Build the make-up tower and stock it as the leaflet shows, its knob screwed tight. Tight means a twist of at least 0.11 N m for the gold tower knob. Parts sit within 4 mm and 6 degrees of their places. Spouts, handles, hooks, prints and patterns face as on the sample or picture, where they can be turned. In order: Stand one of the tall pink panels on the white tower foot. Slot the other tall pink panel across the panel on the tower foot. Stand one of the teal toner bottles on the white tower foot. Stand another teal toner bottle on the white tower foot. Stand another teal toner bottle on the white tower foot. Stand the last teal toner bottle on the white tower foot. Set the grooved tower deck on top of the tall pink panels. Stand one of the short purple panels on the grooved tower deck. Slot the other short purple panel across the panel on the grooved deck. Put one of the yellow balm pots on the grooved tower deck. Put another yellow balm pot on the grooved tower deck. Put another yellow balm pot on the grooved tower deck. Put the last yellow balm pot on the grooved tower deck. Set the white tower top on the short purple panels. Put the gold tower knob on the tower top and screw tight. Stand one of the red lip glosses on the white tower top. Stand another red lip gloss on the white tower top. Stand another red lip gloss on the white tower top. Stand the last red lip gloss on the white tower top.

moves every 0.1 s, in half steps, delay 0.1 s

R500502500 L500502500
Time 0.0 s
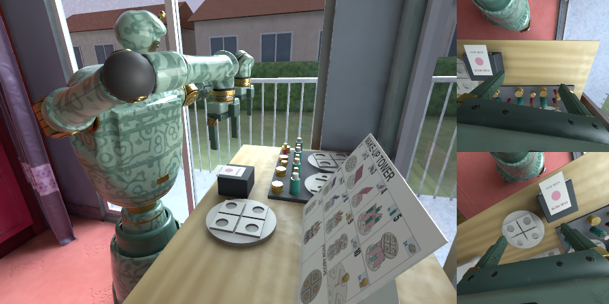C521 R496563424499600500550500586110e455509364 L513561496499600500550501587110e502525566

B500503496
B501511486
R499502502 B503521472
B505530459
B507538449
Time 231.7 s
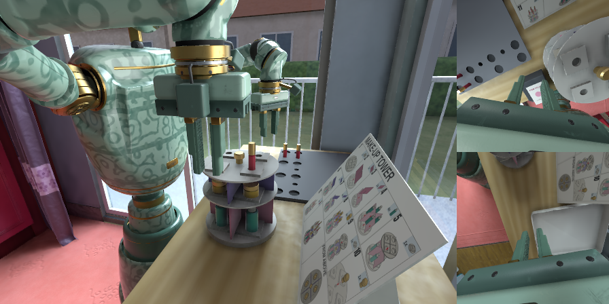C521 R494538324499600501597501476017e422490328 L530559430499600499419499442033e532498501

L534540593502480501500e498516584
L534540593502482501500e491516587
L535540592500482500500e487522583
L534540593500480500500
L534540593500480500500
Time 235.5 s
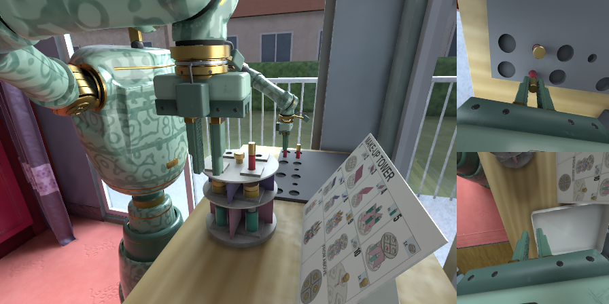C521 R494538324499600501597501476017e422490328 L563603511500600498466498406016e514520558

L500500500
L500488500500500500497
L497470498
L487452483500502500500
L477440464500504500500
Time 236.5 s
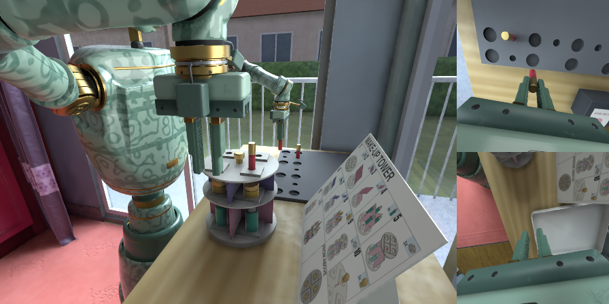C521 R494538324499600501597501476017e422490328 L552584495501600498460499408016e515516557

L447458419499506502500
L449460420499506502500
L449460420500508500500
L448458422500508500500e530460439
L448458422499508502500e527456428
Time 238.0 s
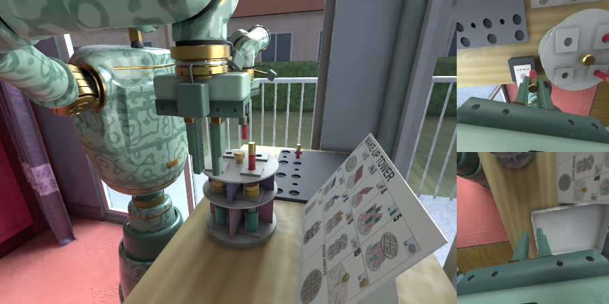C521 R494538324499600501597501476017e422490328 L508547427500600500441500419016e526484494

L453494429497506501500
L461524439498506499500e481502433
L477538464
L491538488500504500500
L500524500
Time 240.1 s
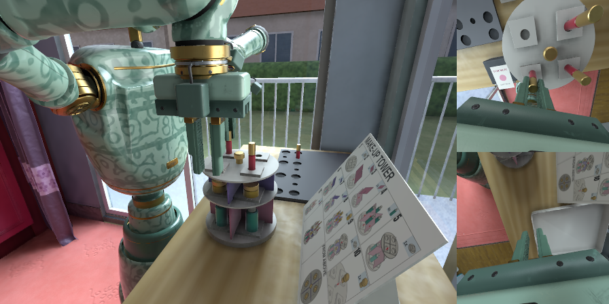C521 R494538324499600501597501476017e422490328 L498555411499600500436499423016e524489479

hold
hold
L499502502
L499494502
L499478502
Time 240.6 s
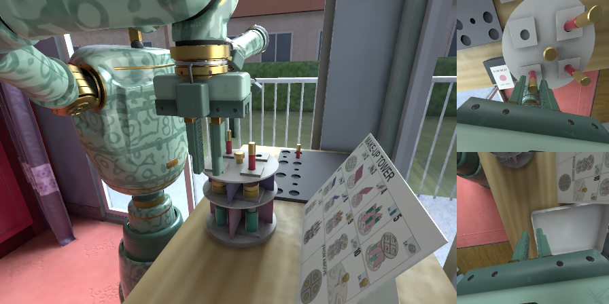C521 R494538324499600501597501476017e422490328 L498555411499600500436499423029e524489479

L499456502500498500500
L501432503
L516432521501494498504
L538458550501490498500
L556496571500490500500
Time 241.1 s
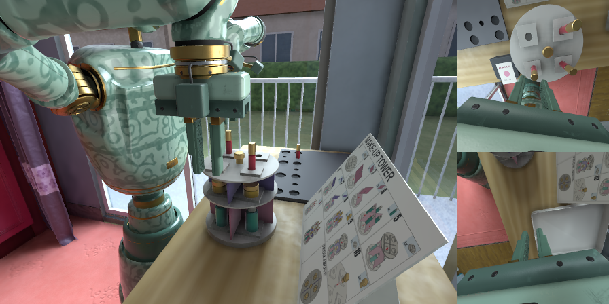C521 R493538324499600501597501476017e422490328 L500540415500600500438500421033e523481487

L561528579501488503500e526516584
L563546580502488501500e524526583
L560550576501488498500e520532578
L560548576501488498500e514534580
L561548579500490500500e508534583
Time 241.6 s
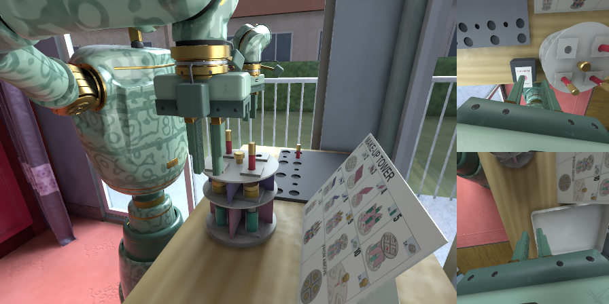C521 R494538324499600501597501476017e422490328 L518549436500600499448499415033e529489510

L561548579502490501500e504540581
L560548576502488501500e499540573
L562548577501488498500
L562548577501488498500
L562550577501488498500
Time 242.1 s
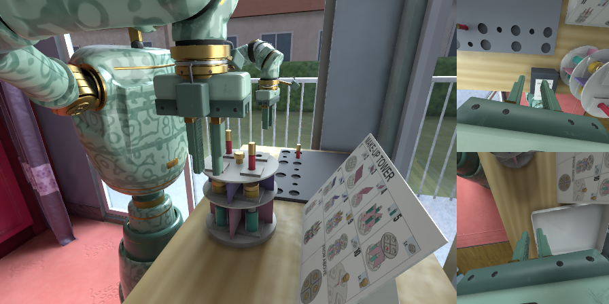C521 R494538324499600501597501476017e422490328 L534560455499600499456499410033e529499528

L562548577501488498500
L560546576501488498500
L562548577500488500500
L562548577500490500500
L562548577501488498500e484520532
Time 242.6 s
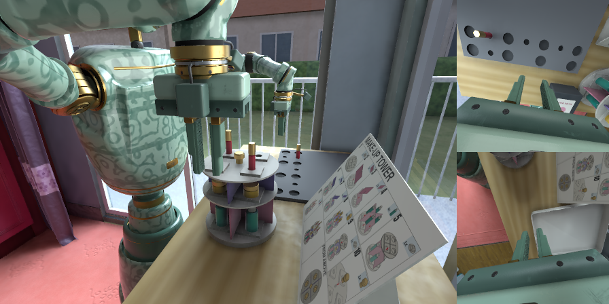C521 R494538324499600501597501476017e422490328 L553575478499600498468498405033e524511546

L560548576501488498500e486516524
L560546576501488498500e489520519
L560546576501488498500e489514515
L559548573501490498500
L551538559498492499500
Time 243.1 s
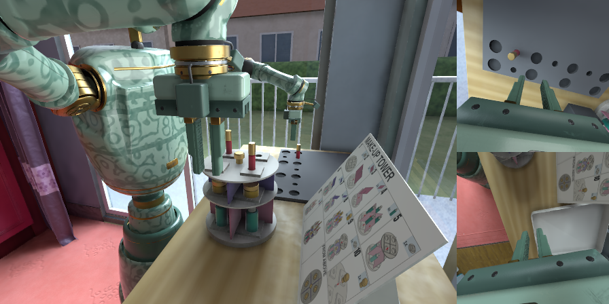C521 R494538324499600501597501476017e422490328 L570587499499600499479498402033e521516550

L535528543498494499500
L521516524501496498500
L508506507
hold
hold
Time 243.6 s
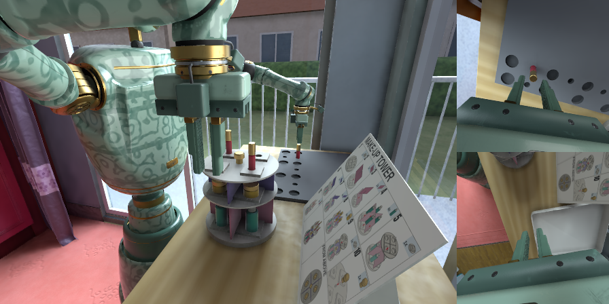C521 R494538324499600501597501476017e422490328 L578593507500600498483498401033e521518550

hold
L498512499
L498524499
L500534500
L500540500
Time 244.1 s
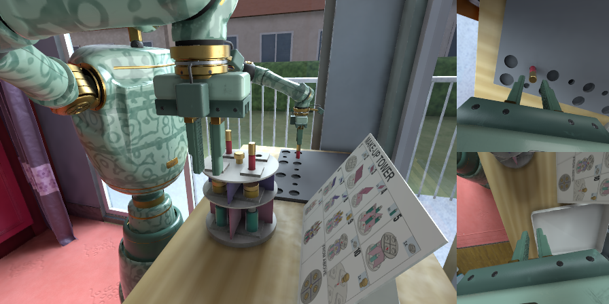C521 R494538324499600501597501476017e422490328 L577595507500600498483498401033e522519549

L500536500
L497526501
L497514501
hold
L500502500
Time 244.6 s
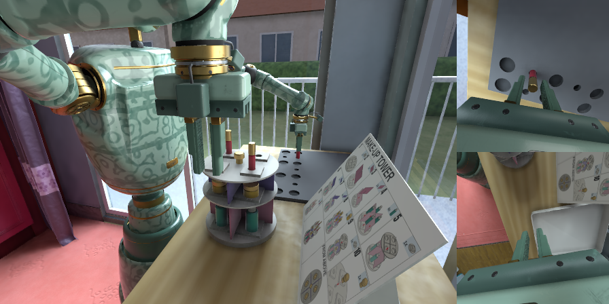C521 R494538324499600501597501476017e422490328 L577603507500600498483498401033e522522548

L500502500500500500481
hold
hold
hold
L500498500
L500486500500500500497
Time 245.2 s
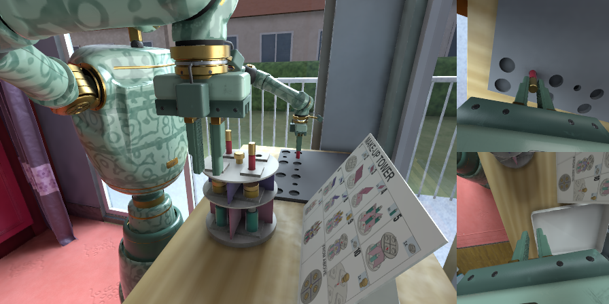C521 R494538324499600501597501476017e422490328 L578603507500600498483498401016e522522547

L498472496
L489454482500506500500
L479440465500512500500
L467442442500516500500e500468500
L458452425500516500500
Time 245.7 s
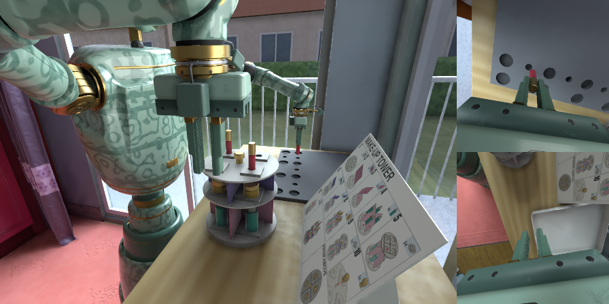C521 R494538324499600501597501476017e422490328 L574591501500600498477498403016e522517549

L455458419500516500500
L453460418500516500500
L453458418499516502500
L453458418499518502500
L455458419500518500500e521468452
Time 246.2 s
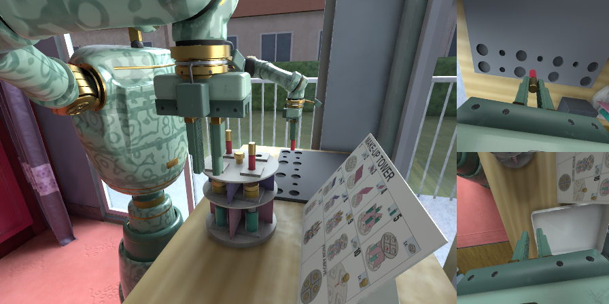C521 R494538324499600501597501476017e422490328 L561578479500600498462499408016e526512541

L455458419502516501500e519464451
L453458418499516502500e518466445
L455458419499516502500
L455458419499516502500
L452460419500518500500
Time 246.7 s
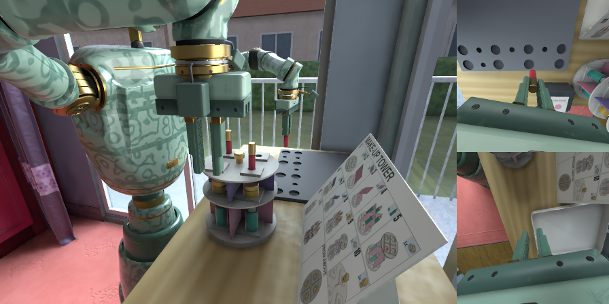C521 R494538324499600501597501476017e422490328 L548566456500600499447499415016e531503525

L455458419500518500500
L455458419499516502500
L454458420499516502500
L455458419498516499500e492464422
L455458419498516499500e486462420
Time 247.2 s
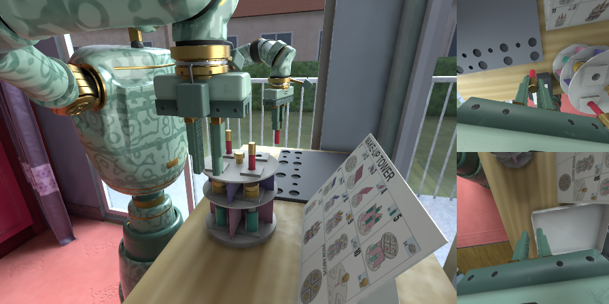C521 R494538324499600501597501476017e422490328 L536555436499600500435499424016e532496509

L453458418500516500500
L455458419500516500500
L454464420497518501500
L457496427497516501500
L464528438500514500500
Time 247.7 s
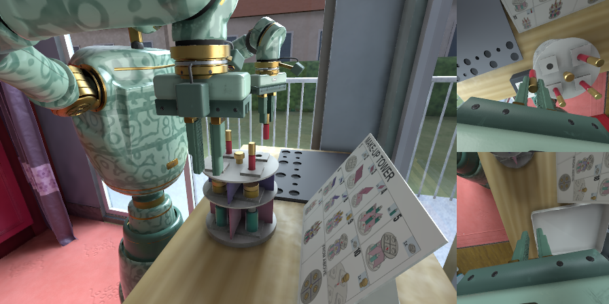C521 R494538324499600501597501476017e422490328 L522543411499600500423499437016e526490482

L480538463500512500500
L493536489498508499500
L500524500
hold
L499502502
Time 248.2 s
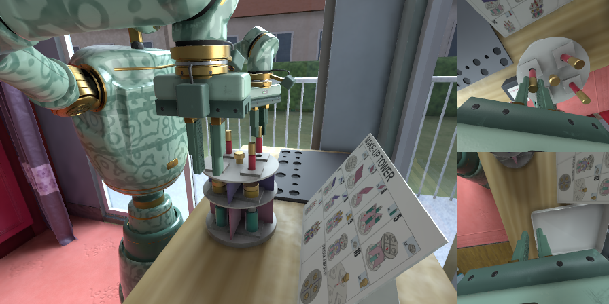C521 R494538324499600501597501476017e422490328 L519551404500600500418499443016e526495477

hold
L499502502
L499506502e497490498
L499512502e499496502
L497514501
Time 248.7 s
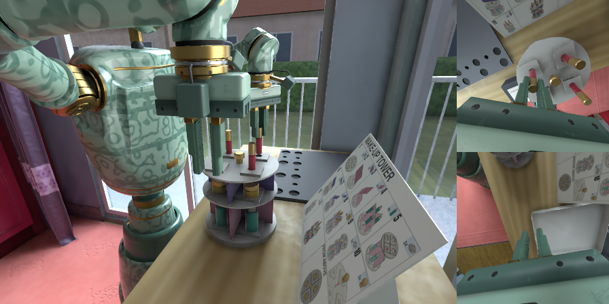C521 R494538324499600501597501476017e422490328 L519551404500600500418499442016e526494477

L500516500
L500514500
L497514501
hold
hold
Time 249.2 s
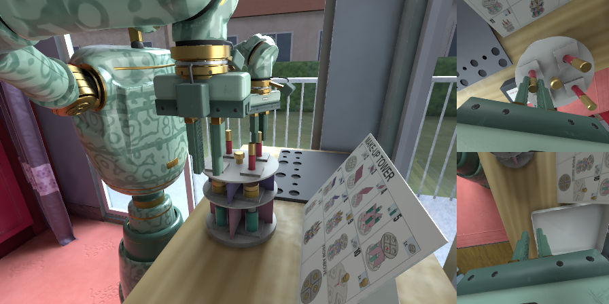C521 R494538324499600501597501476017e422490328 L518555404500600500418499442016e526496477

hold
L500504500500500500513
hold
hold
hold
L499494502
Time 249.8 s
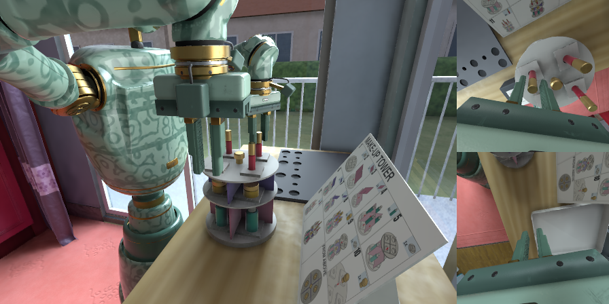C521 R494538324499600501597501476017e422490328 L519555404499600500418499442029e526496477

L499480502
L501460503
L501438505
L507438527
L522460561
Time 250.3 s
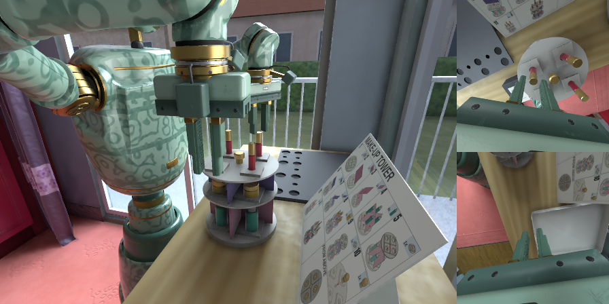C521 R494538324499600501597501476017e422490328 L519546405500600500418499443029e525491478

L533482586e517480583
L537496595
L536504594
L535504592
L530504577
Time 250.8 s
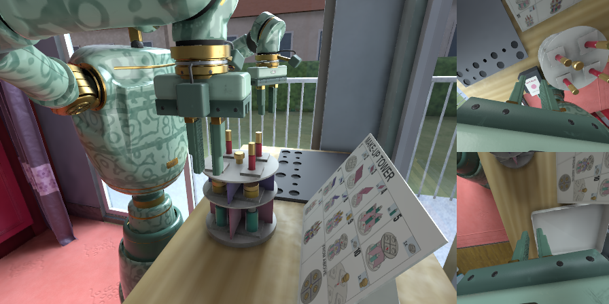C521 R494538324499600501597501476017e422490328 L528540429500600499418499443029e530489505

L520504553
L512504532
hold
hold
hold
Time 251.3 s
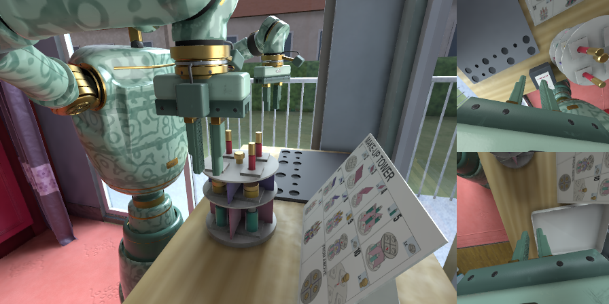C521 R494538324499600501597501476017e422490328 L532541439499600499418499443029e530490512

hold
hold
hold
hold
hold
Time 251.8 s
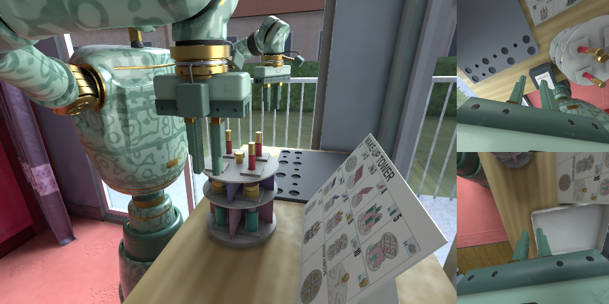C521 R494538324499600501597501476017e422490328 L532541439499600500418499443029e530490512

hold
hold
hold
hold
hold
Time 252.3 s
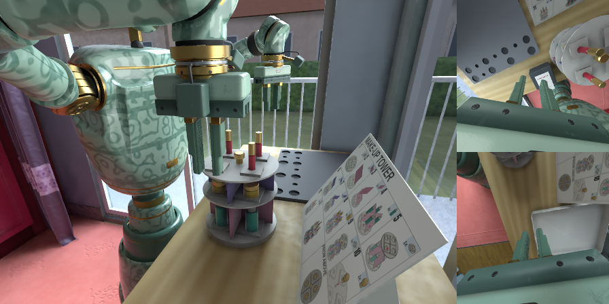C521 R494538324499600501597501476017e422490328 L532541439499600500418499443029e530490512

done
